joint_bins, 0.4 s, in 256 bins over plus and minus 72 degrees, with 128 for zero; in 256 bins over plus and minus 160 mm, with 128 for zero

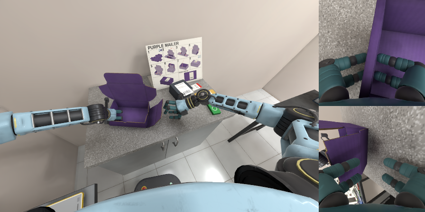R joints 54 60 -79 101 -55 42 -75, 455 -106 56, 9 83 -56, -6 -55 -83, 41, tips 19 -29 113, 19 29 113, -19 28 113, -19 -29 113. L joints 91 49 -122 109 -136 51 -13, 526 209 3, 50 1 -86, -8 -100 -6, 12, tips 19 15 106, 19 -13 108, -19 -13 107, -19 12 102. Torso joints 742. Base. Camera 125 -13 565, 60 -10 -79, -16 -99 0

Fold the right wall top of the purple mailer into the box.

128 128 128 127 128 128 128 93 128 128 128 128 128 128 128 128 128 128 128 128 134 128 127 127 142 127 113 155 128 151 145 128 105 144 128 93 145 128 162 149 128 128 128 128
